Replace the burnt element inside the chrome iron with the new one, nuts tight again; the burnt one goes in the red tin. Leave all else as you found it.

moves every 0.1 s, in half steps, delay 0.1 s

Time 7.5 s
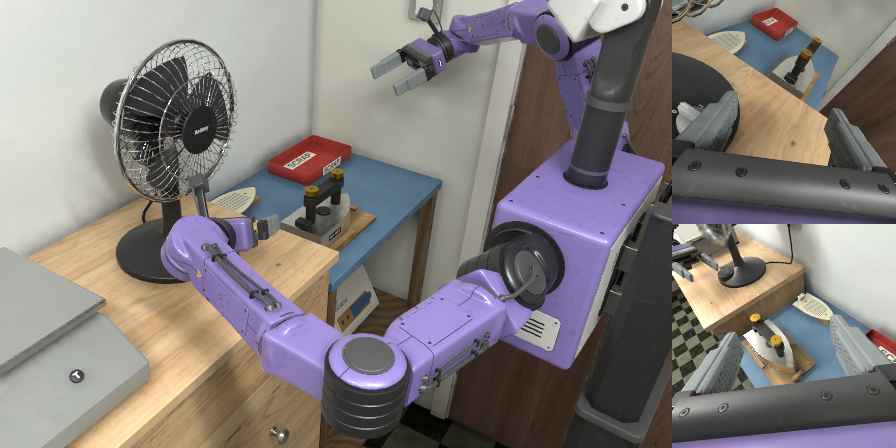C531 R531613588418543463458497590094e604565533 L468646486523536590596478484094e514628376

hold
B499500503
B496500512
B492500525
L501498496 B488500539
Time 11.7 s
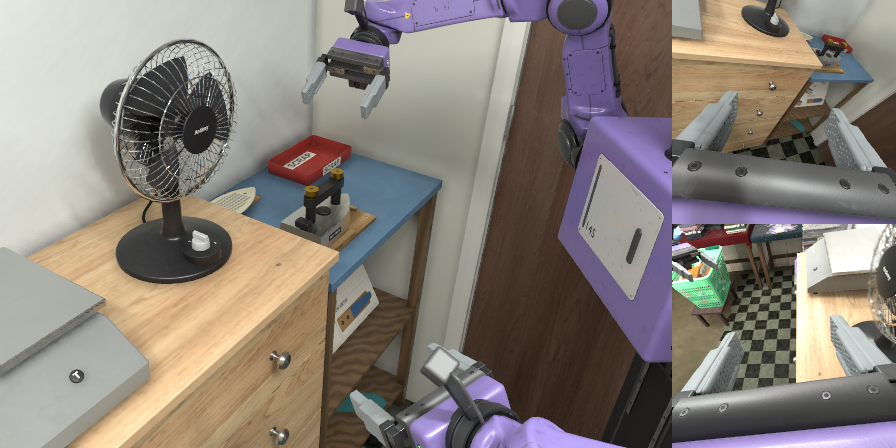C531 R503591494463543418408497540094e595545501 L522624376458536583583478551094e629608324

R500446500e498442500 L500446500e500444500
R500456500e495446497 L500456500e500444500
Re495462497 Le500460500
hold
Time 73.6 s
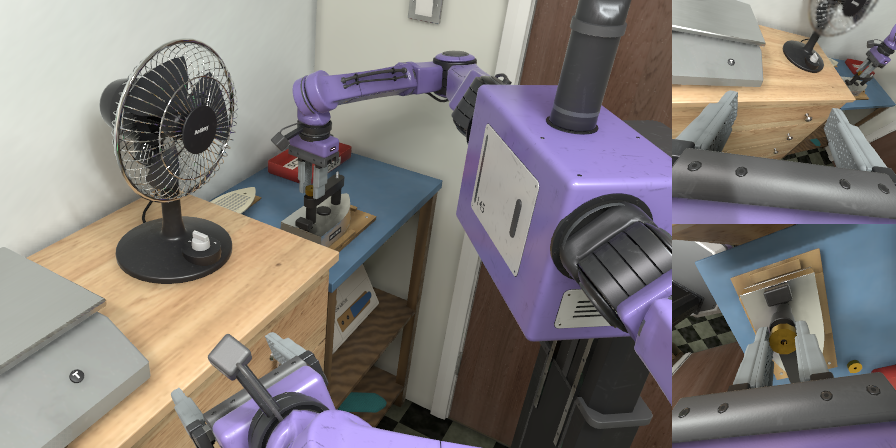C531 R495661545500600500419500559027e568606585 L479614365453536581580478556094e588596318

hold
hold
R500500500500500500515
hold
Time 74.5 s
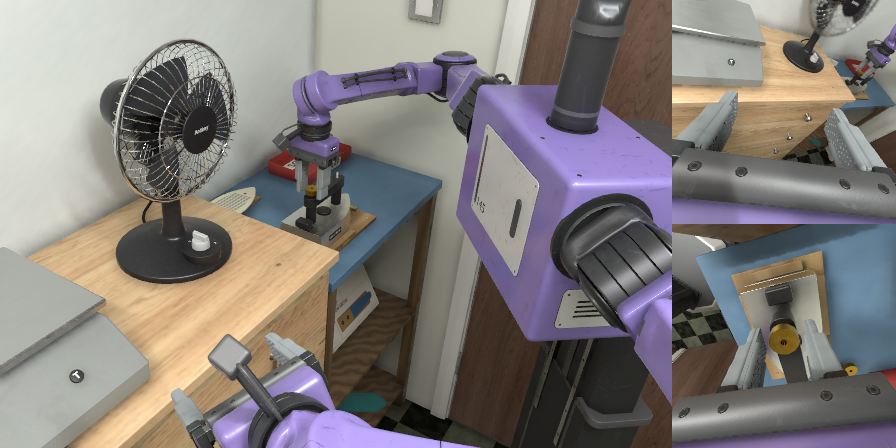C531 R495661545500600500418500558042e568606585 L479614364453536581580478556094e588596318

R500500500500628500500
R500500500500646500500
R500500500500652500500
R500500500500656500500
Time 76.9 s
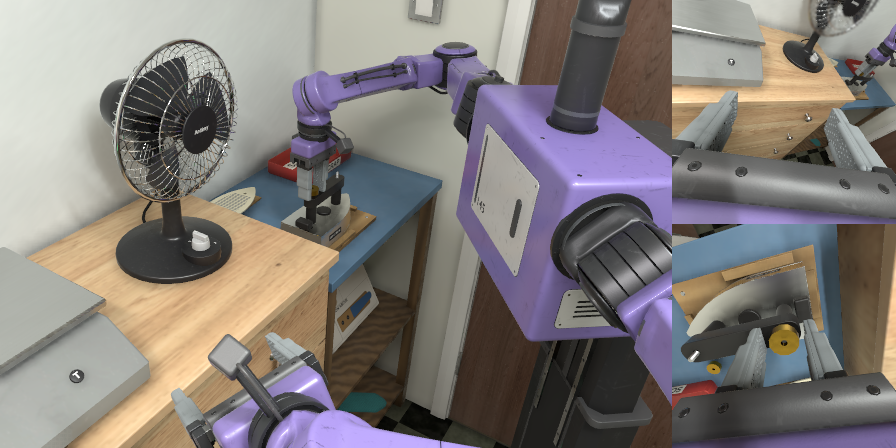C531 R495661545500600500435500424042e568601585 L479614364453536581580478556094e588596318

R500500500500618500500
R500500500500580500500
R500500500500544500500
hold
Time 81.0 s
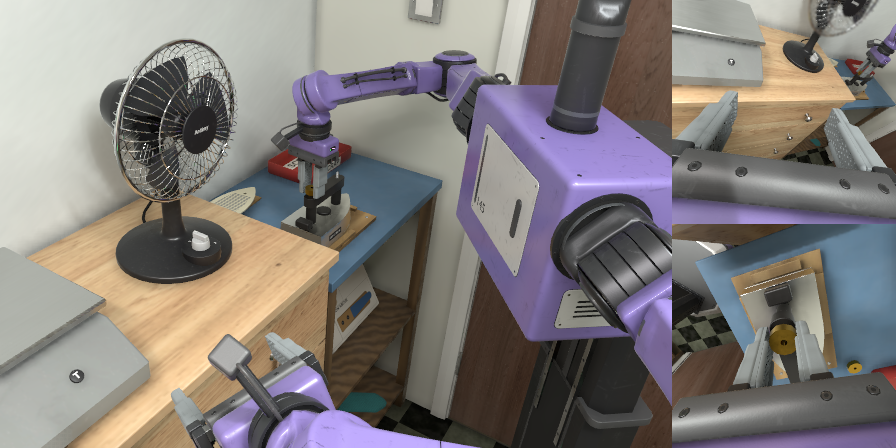C531 R495661545500600500419500559027e568606585 L479614364453536581580478556094e588596318

hold
hold
hold
R500500500500500500515
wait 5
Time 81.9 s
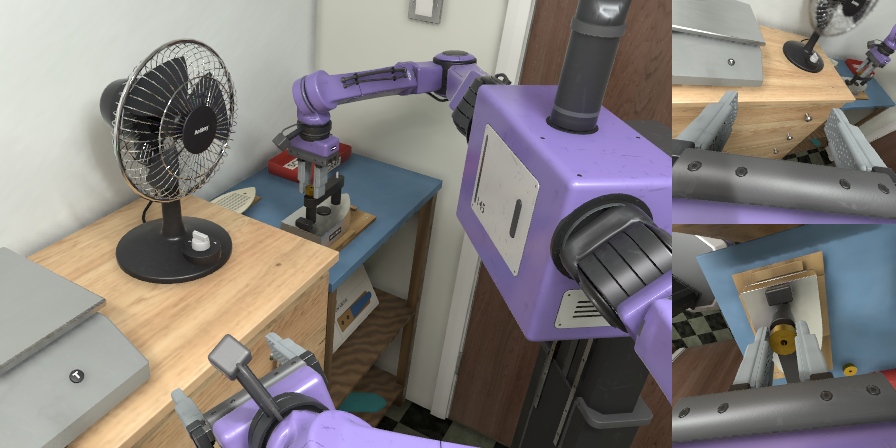C531 R495661545500600500417500556027e568606585 L479614364453536581580478556094e588596318

hold
hold
R500500500500524500500
R500500500500570500500
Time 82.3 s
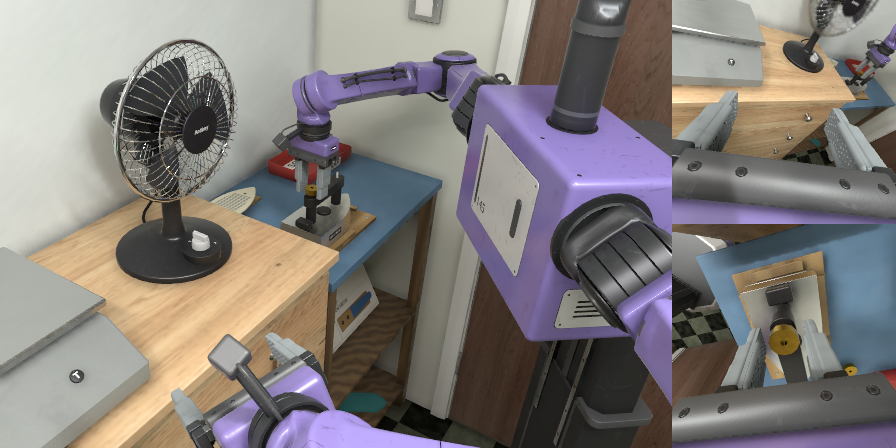C531 R495661545500600500417500556042e568606585 L479614364453536581580478556094e588596318

R500500500500612500500
R500498500500640500500
R500498500500650500500
R502500500500654500500
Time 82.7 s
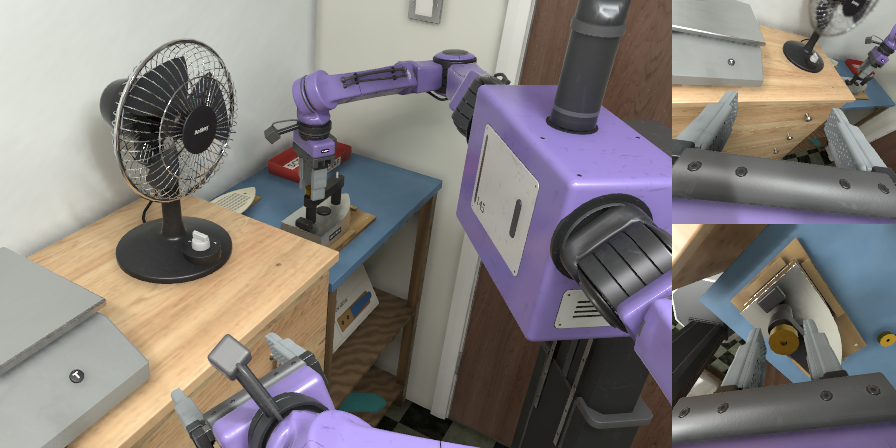C531 R495661545500600500460500591042e568605585 L479614364453536581580478556094e588596318

R500500500500656500500
R500500500500656500500
R500500500500656500500
R500500500502656500500
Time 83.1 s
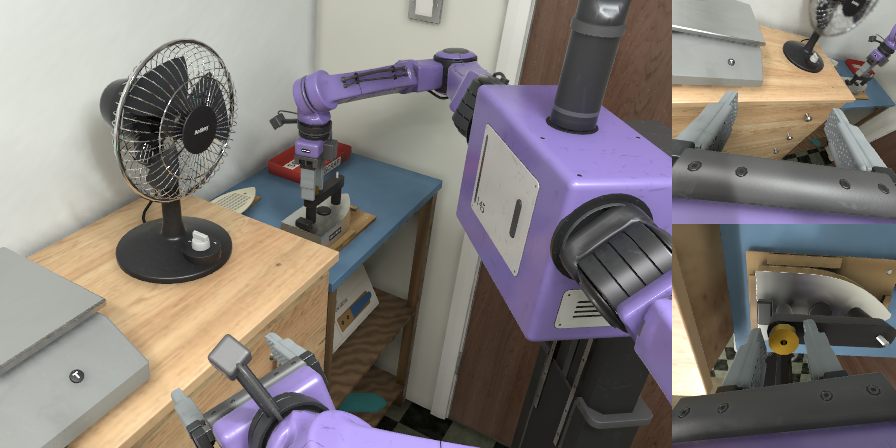C531 R495661545500600500540500592042e568604585 L479614364453536581580478556094e588596318

R500500500502656500500
R500500500500656500500
R500500500500656500500
R500500500500658500500
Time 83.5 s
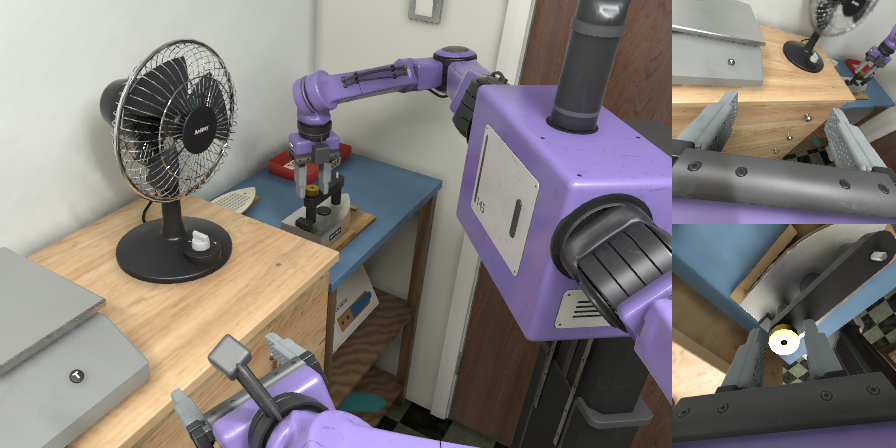C531 R495661545500600500595500532042e568603585 L479614364453536581580478556094e588596318

R500500500500658500500
R500500500500658500500
R500500500500656500500
R500500500500656500500
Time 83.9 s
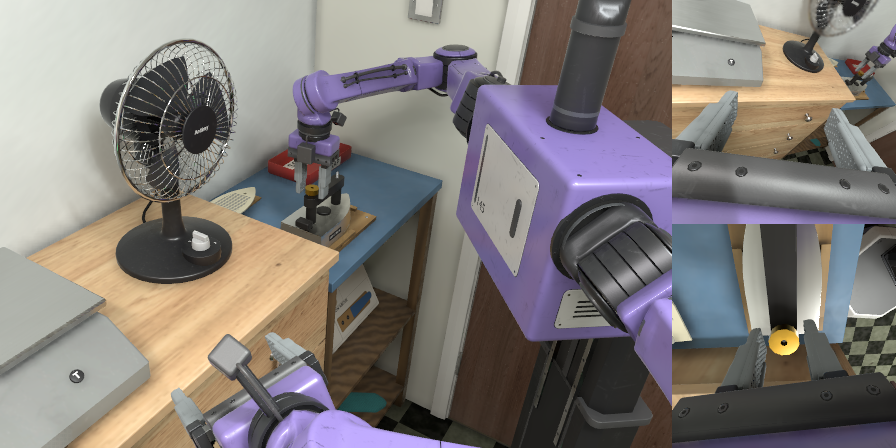C531 R495661545500600500587500451042e568603585 L479614364453536581580478556094e588596318

R500500500500656500500
R500500500500656500500
R500500500500656500500
R500500500500656500500
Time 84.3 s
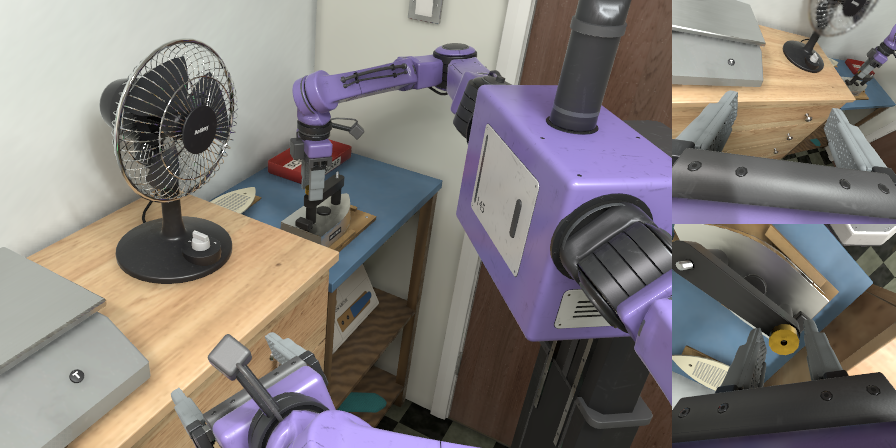C531 R495661545500600500523500403042e568602585 L479614364453536581580478556094e588596318

R500500500500658500500
R502500500500658500500
R500498500500658500500
R500498500500656500500
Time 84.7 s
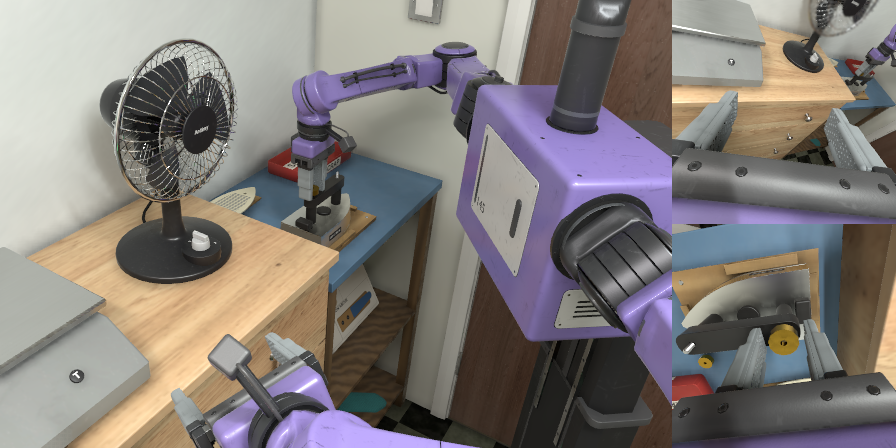C531 R495661545500600500443501418042e568601585 L479614364453536581580478556094e588596318

R500500500500636500500
R500500500500600500500
R500500500500560500500
hold
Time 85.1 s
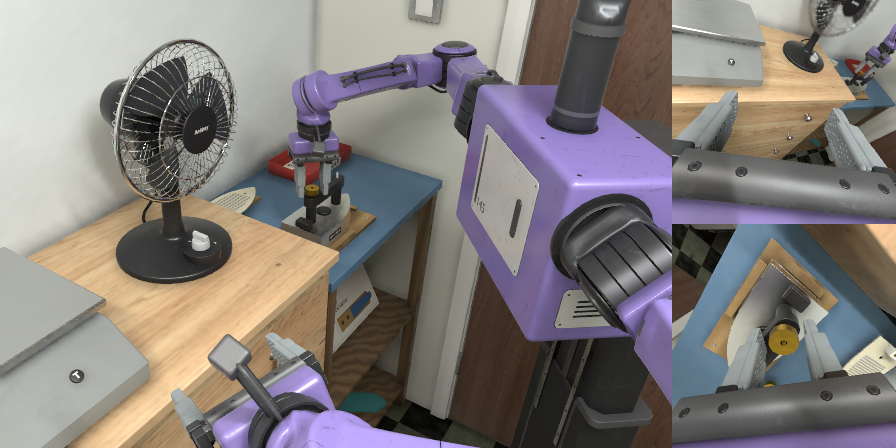C531 R495661545500600500404501473042e568601585 L479614364453536581580478556094e588596318

hold
hold
R500500500500502500460
R500500500500500500460
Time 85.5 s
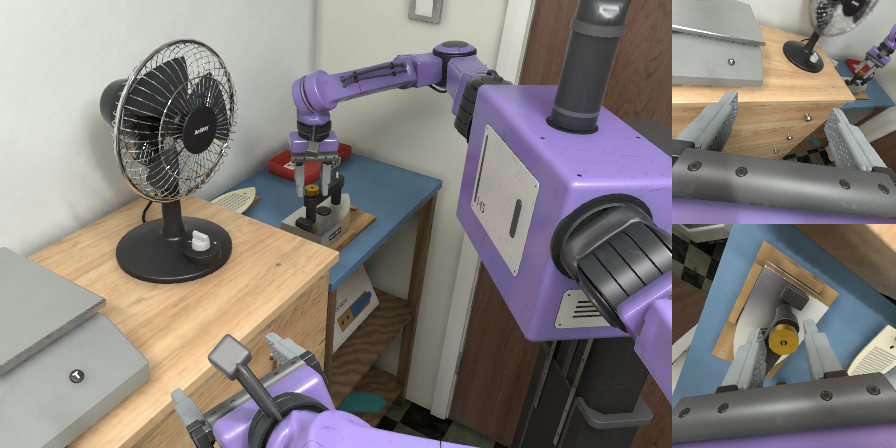C531 R495661545501600500402501481042e568601585 L479614364453536581580478556094e588596318

R500500500500500500463
hold
R500500500500476500500
R500500500500430500500
R500500500500388500500
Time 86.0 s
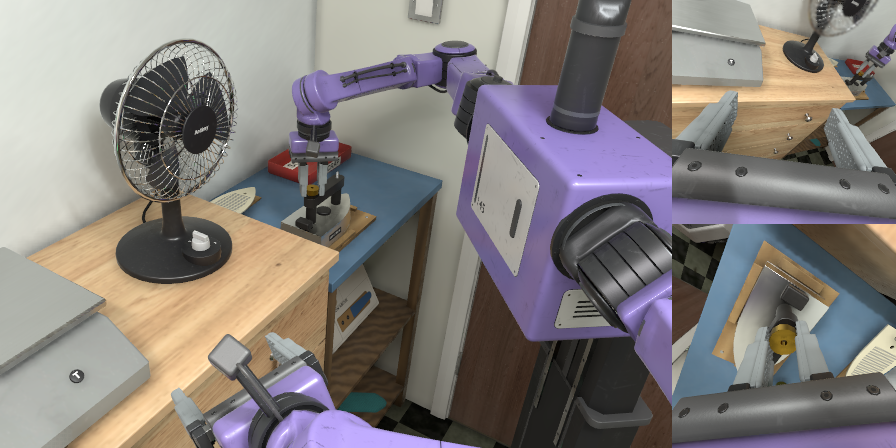C531 R495661545501600500402501479027e568601585 L479614364453536581580478556094e588596318

R500500500500360500500
R500500500500350500500
R500500500500346500500
R500500500500344500500
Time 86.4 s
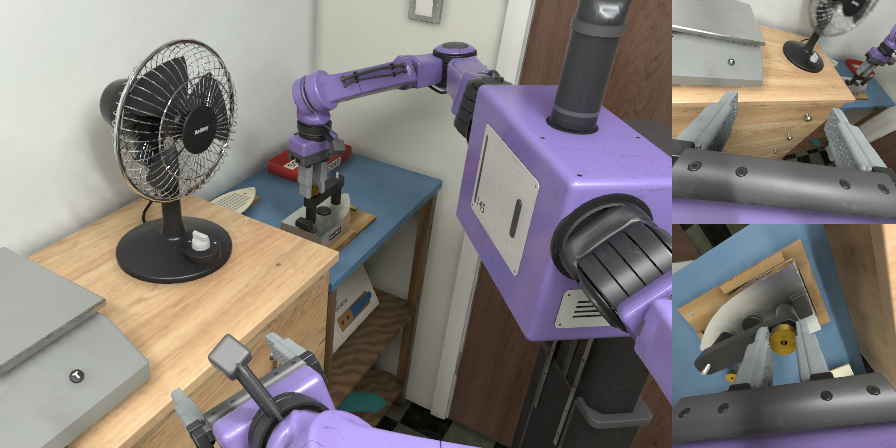C531 R495661545500600500434501425027e568601585 L479614365453536581580478556094e588596318

R500500500498344500500
R500500500500344500500
R500500500500344500500
R500500500500342500500
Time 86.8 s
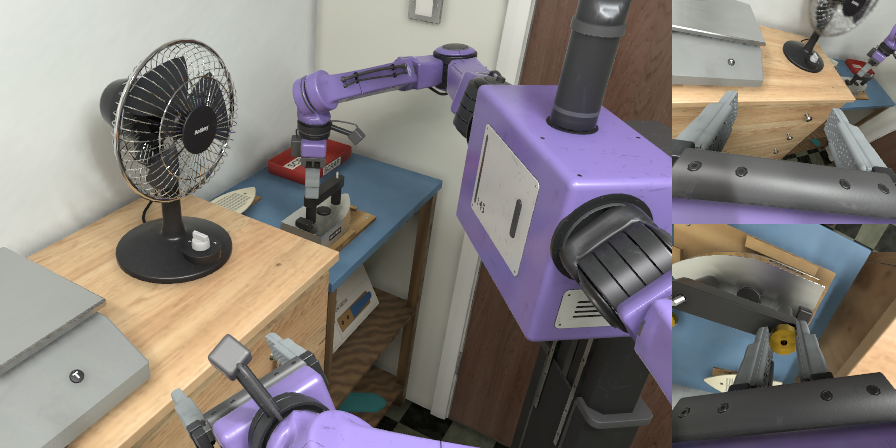C531 R495661545500600500511500401027e568602585 L479614364453536581580478556094e588596318

R500500500500342500500
R500500500500342500500
R500500500500344500500
R500500500500344498500
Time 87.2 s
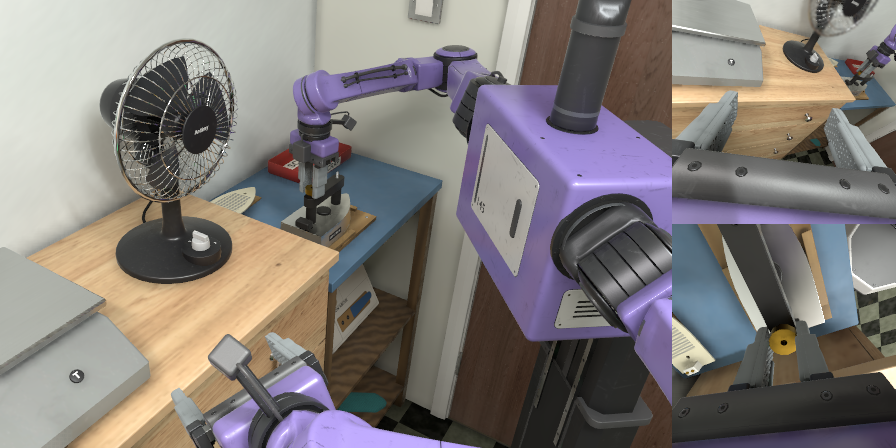C531 R495661545500600500581500442027e568603585 L479614364453536581580478556094e588596318

R500500500500344498500
R500500500500342500500
R500500500500342500500
R500500500500342500500
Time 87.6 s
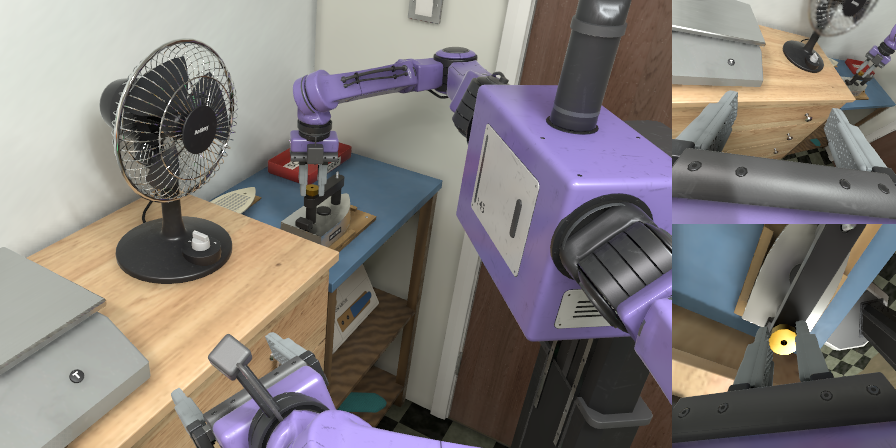C531 R495661545500600500598500521027e568604585 L479614364453536581580478556094e588596318

R500500500500344500500
R500500500500344500500
R500500500500344500500
R500500500500344500500
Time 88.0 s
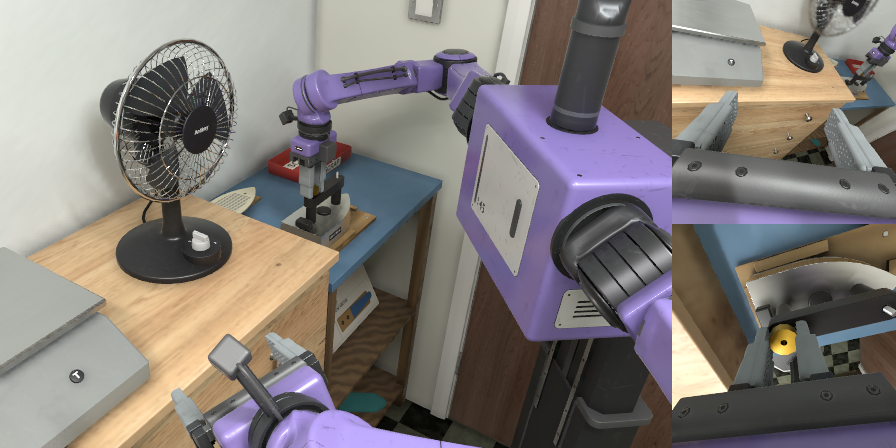C531 R495661545500600500550500587027e568605585 L479614364453536581580478556094e588596318

R500500500500344500500
R500500500500342500500
R500500500500342500500e500502500
R500500500500364500500
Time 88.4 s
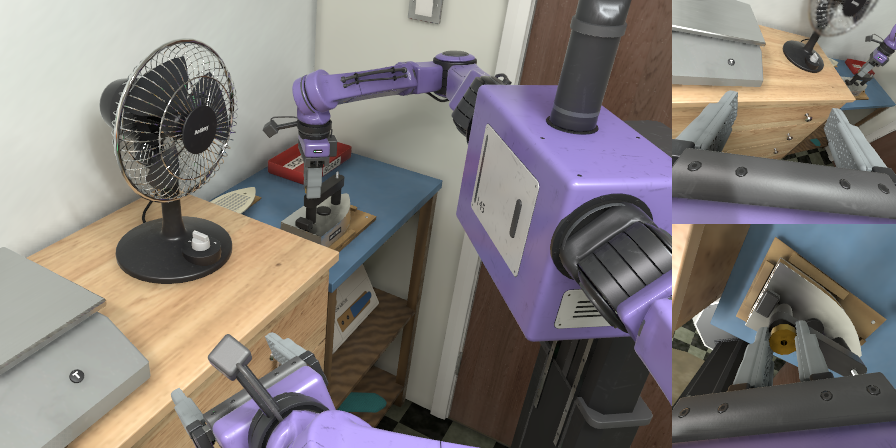C531 R495661545500600500470500595027e568606585 L479614364453536581580478556094e588596318

R500500500500400500500
R500500500500440500500
hold
hold
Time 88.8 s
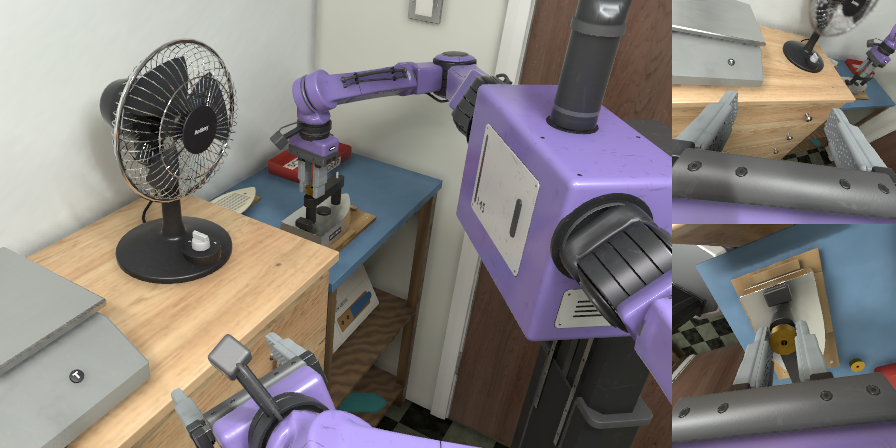C531 R495661545500600500420500560027e568606585 L479614364453536581580478556094e588596318

hold
R500500500500498500500
hold
hold
hold
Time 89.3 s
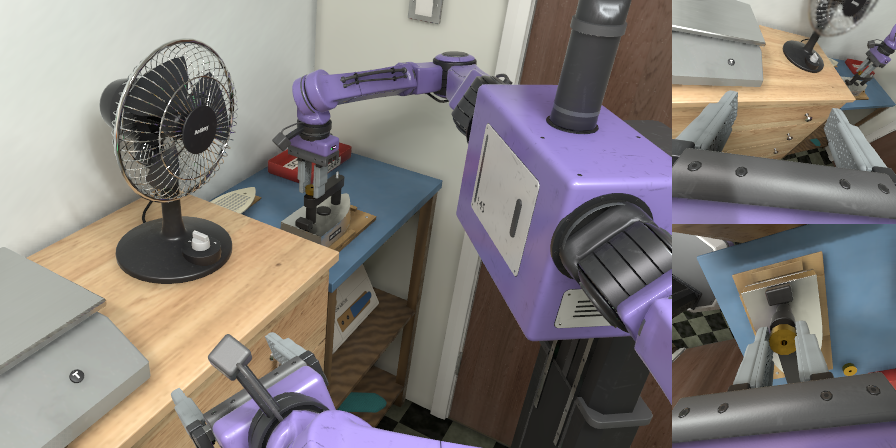C531 R495661545500600500417500556027e568606585 L479614364453536581580478556094e588596318

R500500500500500500515
hold
hold
hold
R500500500500524500500
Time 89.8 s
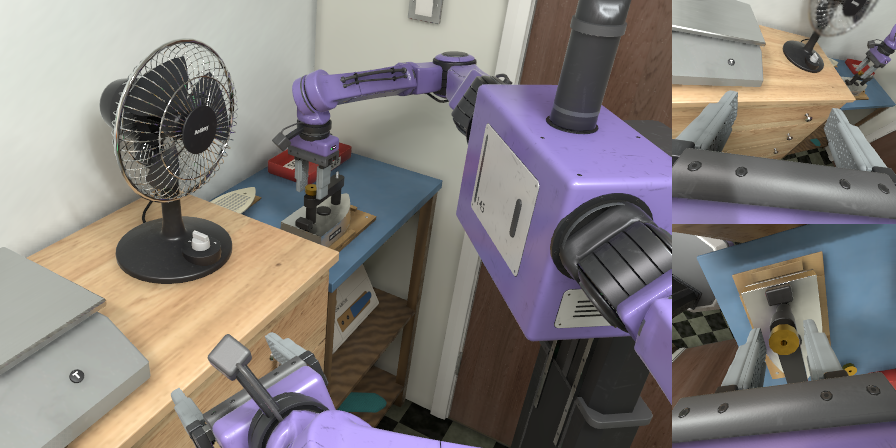C531 R495661545500600500417500556042e568606585 L479614364453536581580478556094e588596318

R500500500500570500500
R500500500500612500500
R500500500500640500500
R500500500500650500500
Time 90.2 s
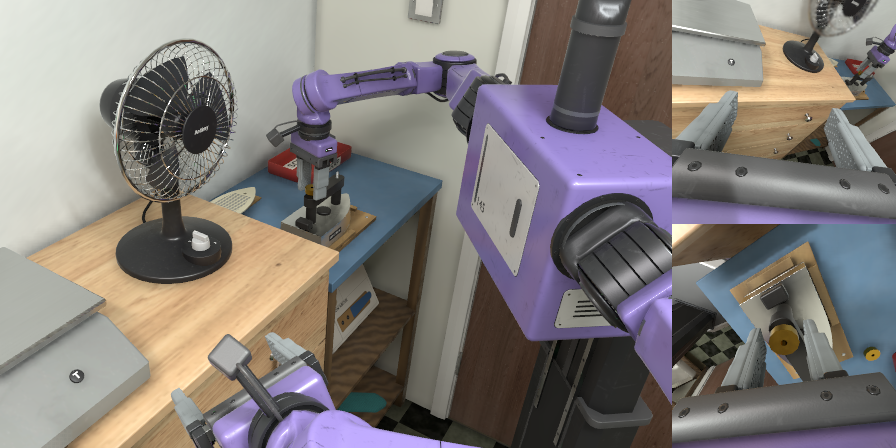C531 R495661545500600500442500582042e568606585 L479614364453536581580478556094e588596318

R502500500500654500500
R500498500500656500500
R500500500502656500500
R500500500502656500500
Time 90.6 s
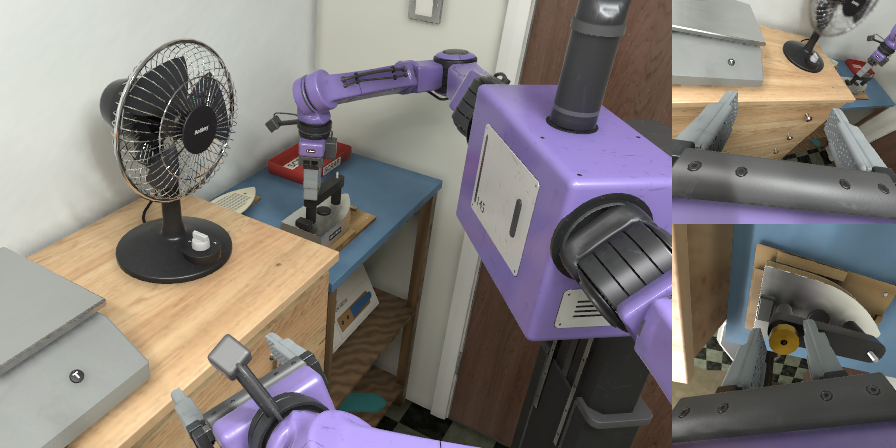C531 R495661545500600500520500598042e568605585 L479614364453536581580478556094e588596318

R500500500500656500500
R500500500500656500500
R500498500500658500500
R500500500500658500500
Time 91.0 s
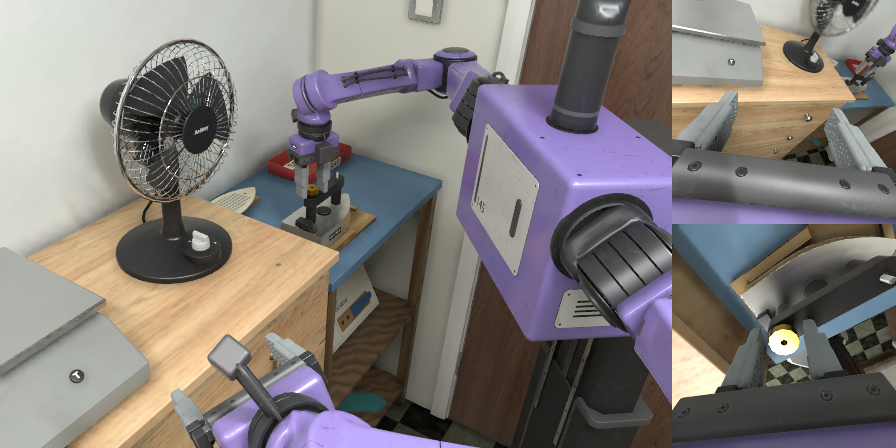C531 R495661545500600500586500551042e568604585 L479614364453536581580478556094e588596318

R500500500500656500500
R500500500500656500500
R500500500500656500500
R500500500500656500500
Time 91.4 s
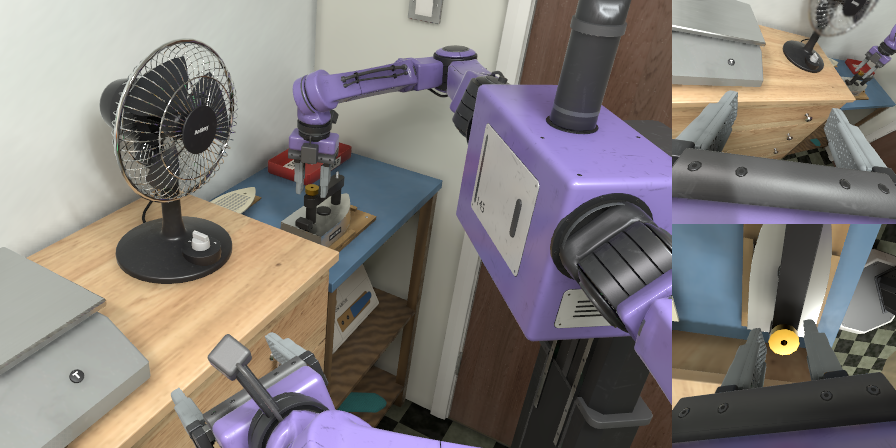C531 R495661545500600500596500471042e568603585 L479614364453536581580478556094e588596318

R500500500500656500500
R500500500500656500500
R500500500500658500500
R500500500500658500500
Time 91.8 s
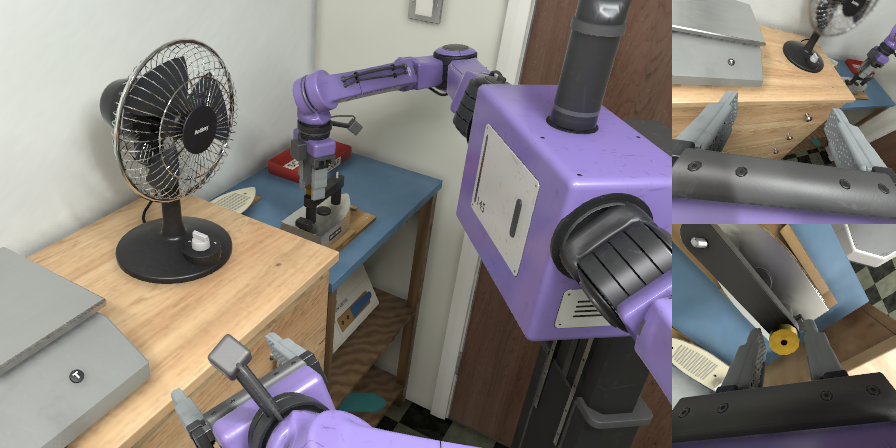C531 R495661545500600500543500410042e568602585 L479614364453536581580478556094e588596318

R500500500500658500500
R500500500500656500500
R500500500500656500500
R500500500500656500500
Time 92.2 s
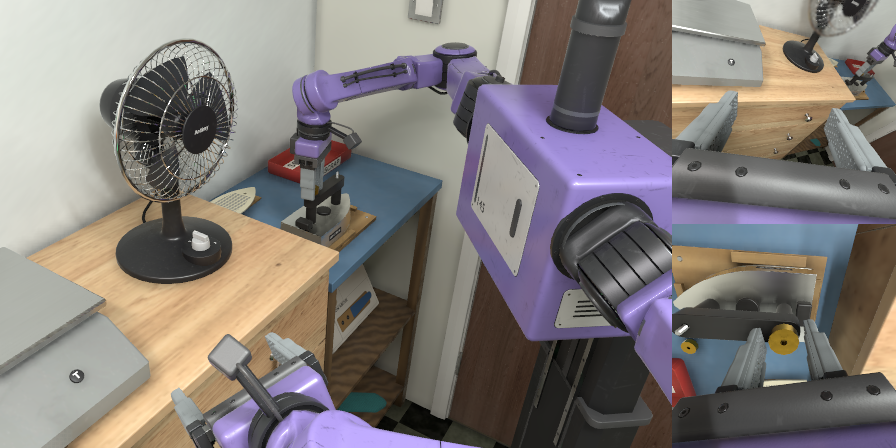C531 R495661545500600501461501408042e568602585 L479614364453536581580478556094e588596318

R502500500500656500500
R502500500500636500500
R500498500500600500500
R500500500500560500500
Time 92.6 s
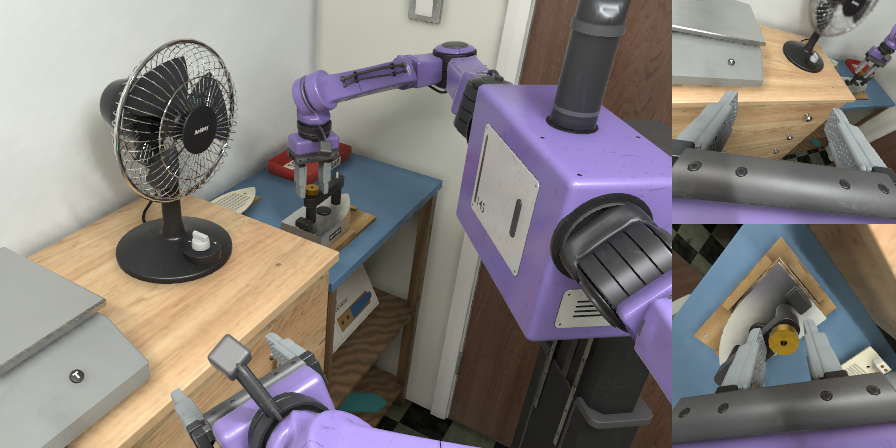C531 R495661545500600500407501462042e568601585 L479614364453536581580478556094e588596318

R500500500500530500500
hold
hold
R500500500500500500460
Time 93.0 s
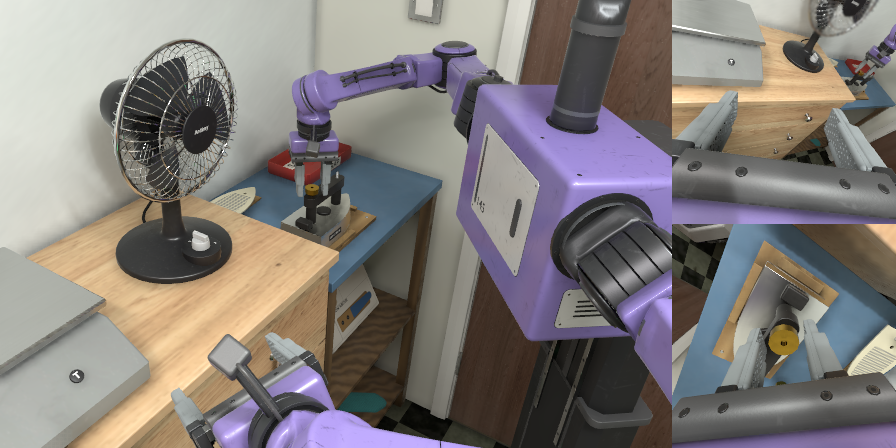C531 R495661545501600500402501481042e568601585 L479614364453536581580478556094e588596318

R500500500500500500460
R500500500500500500467
hold
R500500500500484500500
R500498500500456500500
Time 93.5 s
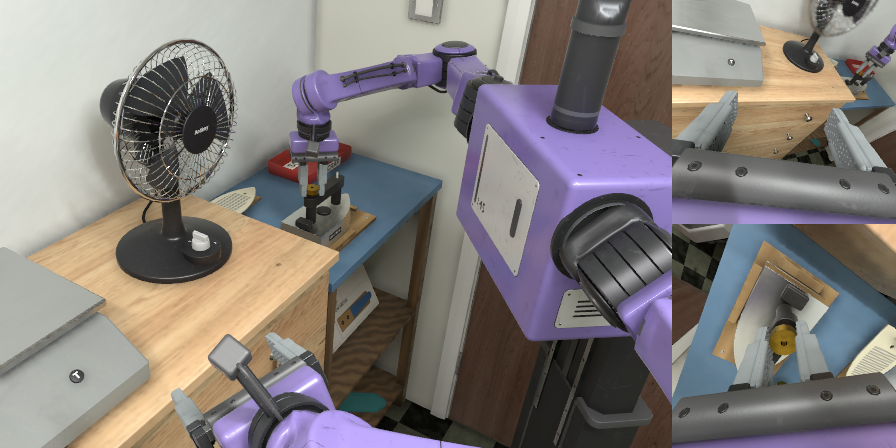C531 R495661545501600500402501481027e568601585 L479614364453536581580478556094e588596318

R500498500500420500500
R500498500500388500500
R500498500498364500500
R500498500498352500500
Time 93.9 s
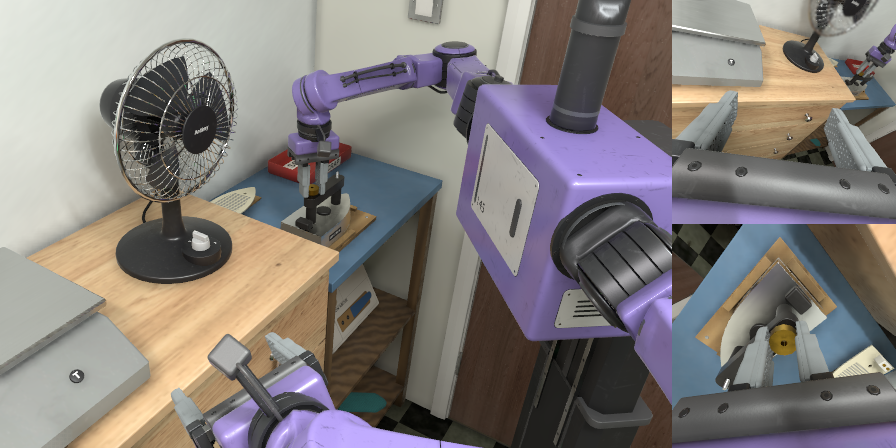C531 R495661545500600500413501450027e568601585 L479614365453536581580478556094e588596318

R500498500498348500500
R500498500500346500500
R500498500500346500500
R500498500500346500500
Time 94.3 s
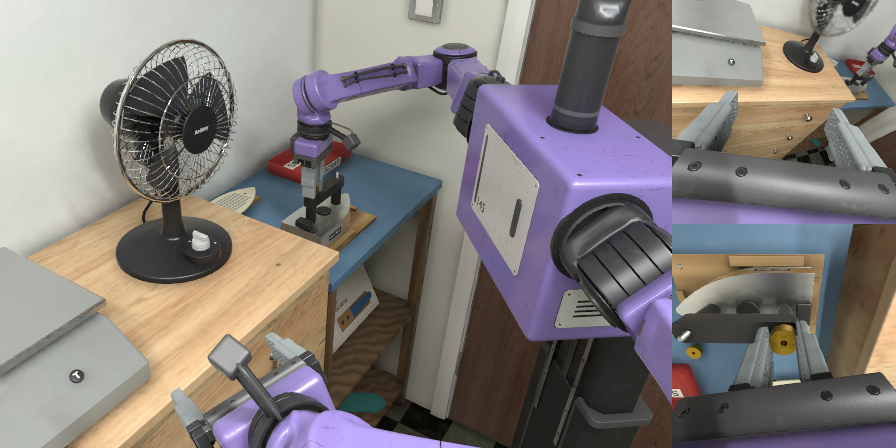C531 R495661545500600500475501403027e568602585 L479614364453536581580478556094e588596318

R500498500500346500500
R500498500500346500500
R500498500500346500500
R500498500500346498500
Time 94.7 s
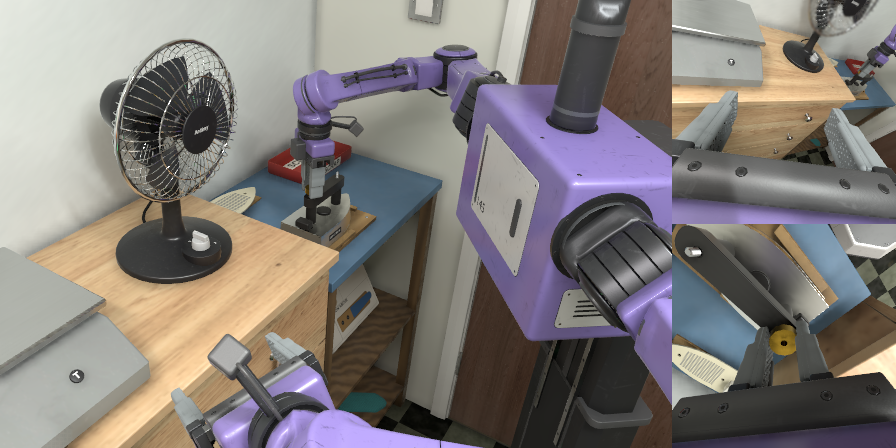C531 R495661545500600500553500415027e568603585 L479614365453536581580478556094e588596318

R500498500500346498500
R500500500500346500500
R500500500500344500500
R500500500500344500500e496498499
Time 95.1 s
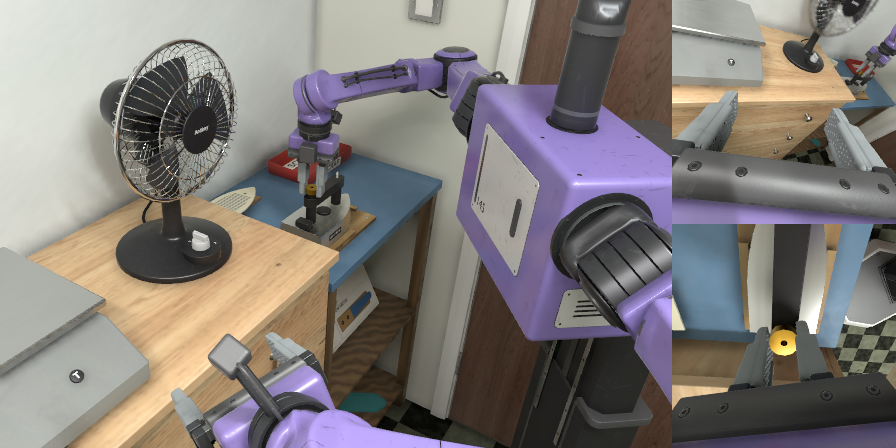C531 R495661545500600500598500481027e568604585 L479614365453536581580478556094e588596318

R500500500500344500500
R500500500500346500500
R500500500500346500500
R500500500500346500500
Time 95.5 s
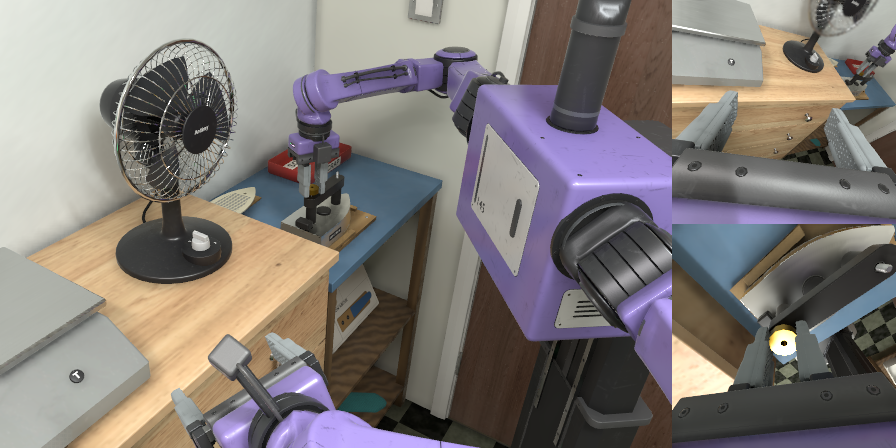C531 R495661545500600500580500560027e568604585 L479614364453536581580478556094e588596318

R500500500500346500500
R502500500500346500500
R502500500500360500500
R502500500500384500500
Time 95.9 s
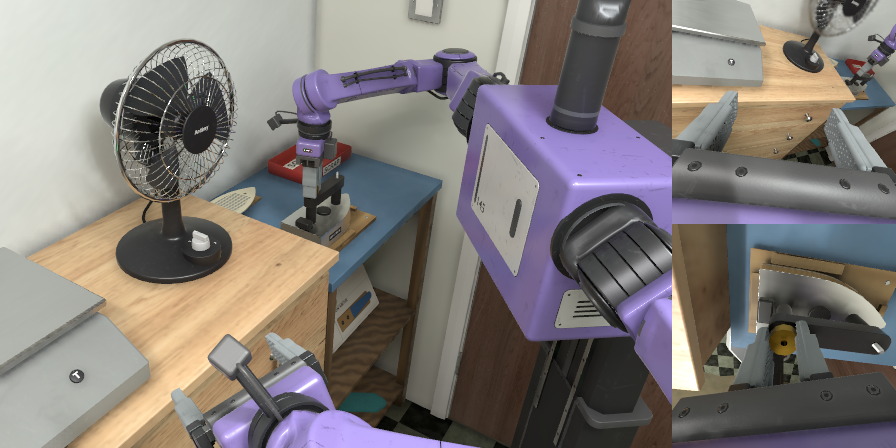C531 R495661545500600500511500599027e568605585 L479614364453536581580478556094e588596318

R500498500500418500500
R500494500500452500500
hold
hold
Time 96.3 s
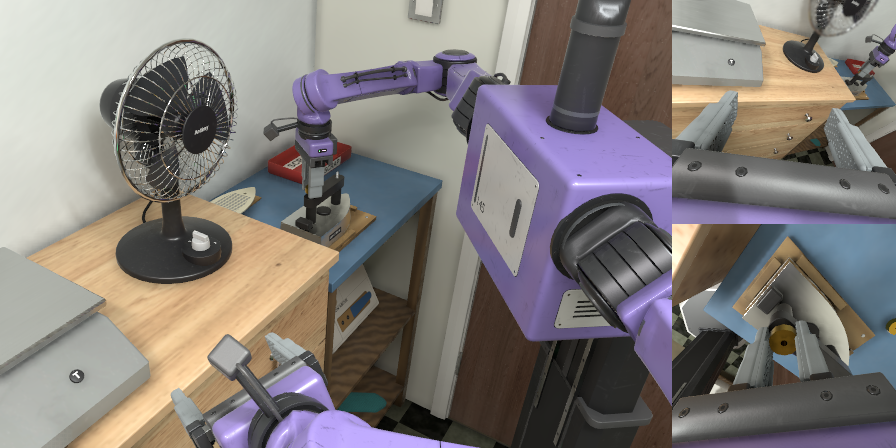C531 R495661545500600500460500592027e568605585 L479614364453536581580478556094e588596318

hold
R500498500
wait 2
R500486500
R500472500500502500500
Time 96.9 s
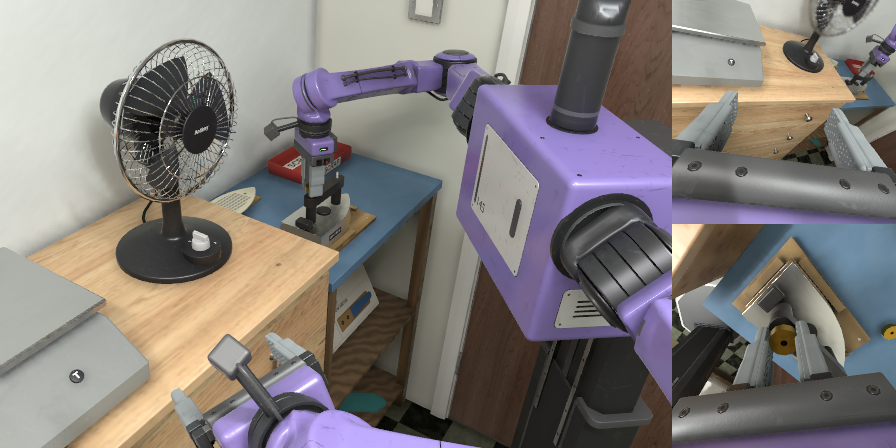C531 R495660545500600500457500590027e568605585 L479614365453536581580478556094e588596318

R494456501500514500500
R488448502500528500500
R471464506500542500500
R453488509500554500500
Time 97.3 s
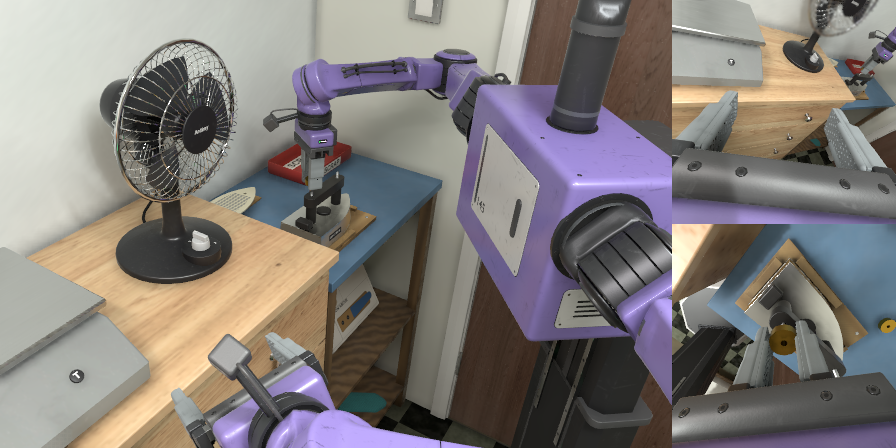C531 R494655545500600500462500592027e568605585 L479614365453536581580478556094e588596318

R433524511500572500500
R419552513500588500500
R411574515500600500500
R411588515500606502500
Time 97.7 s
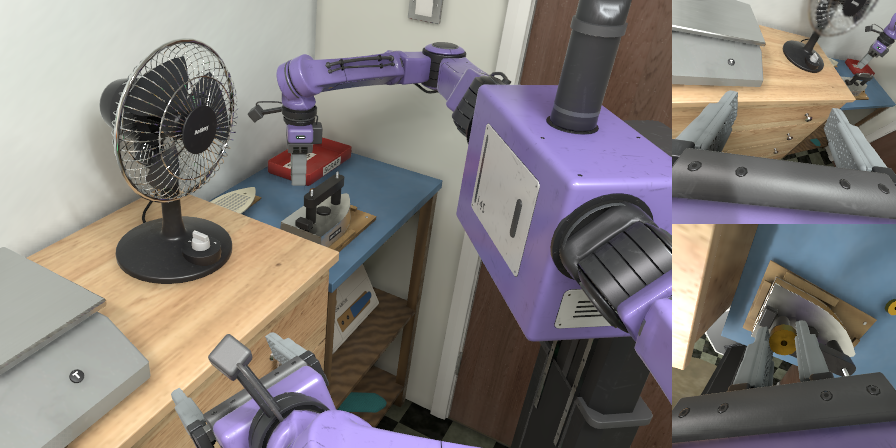C531 R485656546501600500495500600027e560601584 L479614364453536581580478556094e588596318

R415596516502610502500
R423602514502610502500
R435608512502608502500
R451610509500602502500
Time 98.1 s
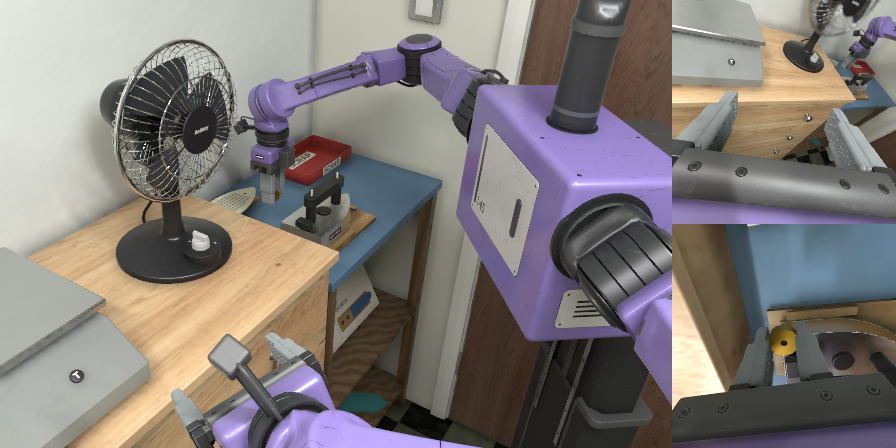C531 R472670548501600500550500587027e547597581 L479614364453536581580478556094e588596318

R469602506500576502500
R485588505501548504500
R496568503
R500548502500508502500
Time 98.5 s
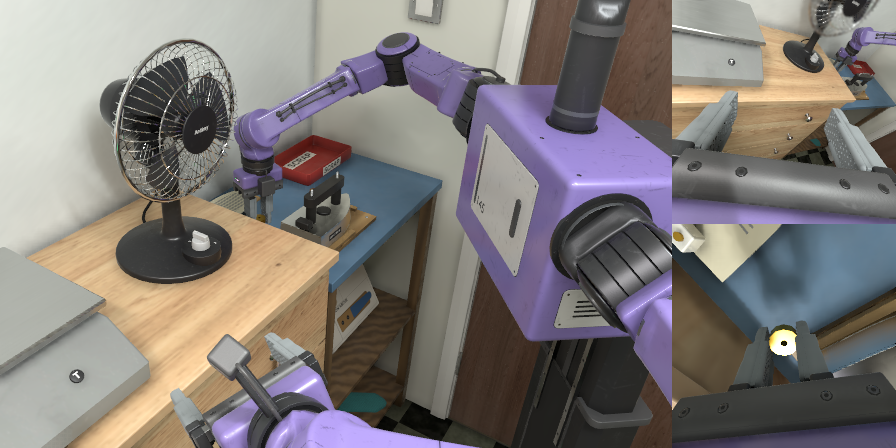C531 R466686549501600500583500556027e537597577 L478614364453536581580478556094e588596318

R500530502
R500518500
hold
R502506500500500500515
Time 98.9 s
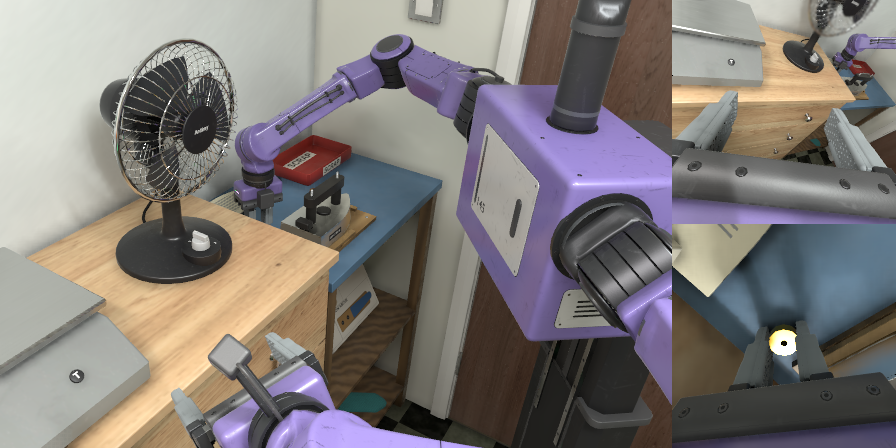C531 R466692550500600500585500553027e535598576 L479614364453536581580478556094e588596318

R500502500
hold
R500500500
hold
hold
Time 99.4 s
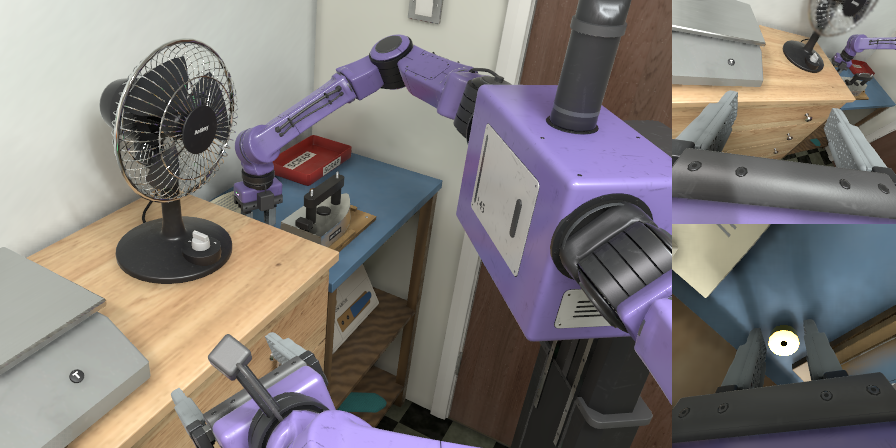C531 R466693550500600500585500553042e535598576 L479614364453536581580478556094e588596318

R500486500
R500468500500502500500
R500440500502510500500e523494514
R504416501504520497500e529494515
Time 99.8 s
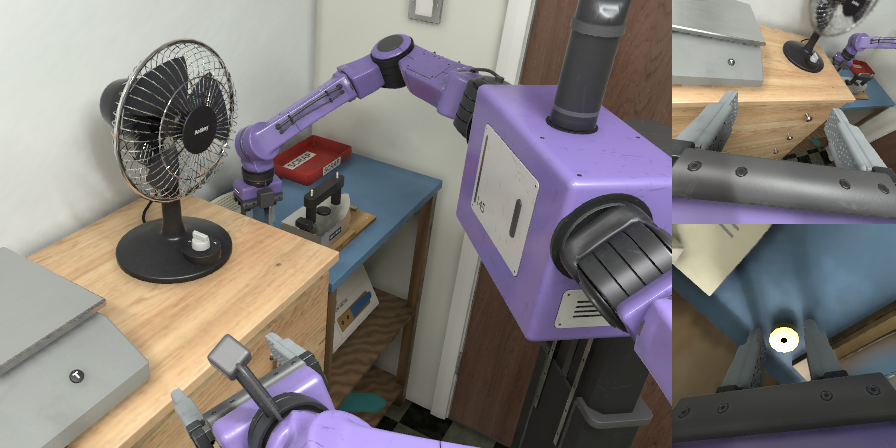C531 R466690550500600500585500552042e536598576 L478614365454536581580478556094e588596318

R513394504506538497500
R523382504507556497505
R542378506509568496500
R558382507511574496506
